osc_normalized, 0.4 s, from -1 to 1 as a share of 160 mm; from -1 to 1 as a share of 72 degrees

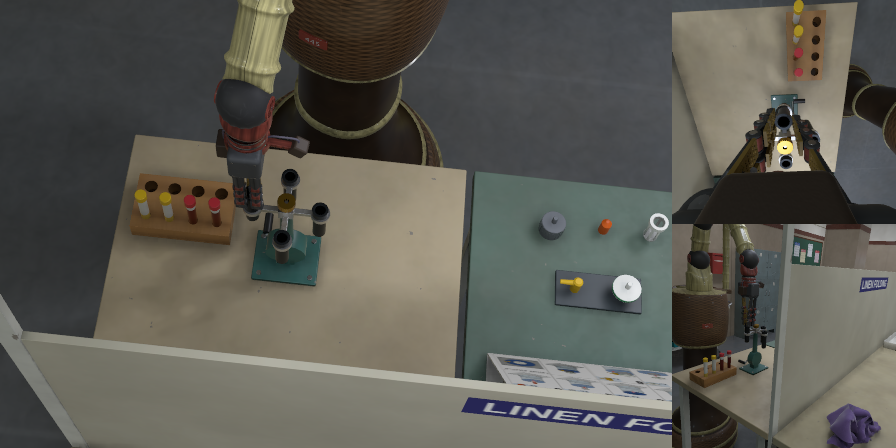R 590 84 266, 0 1 -100, -93 -36 0, 26. Camera 1308 532 1908, -40 -16 -90, -45 89 4

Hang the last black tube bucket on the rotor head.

[0.000, -0.002, -0.185, 0.000, 0.000, 0.000, 0.74]
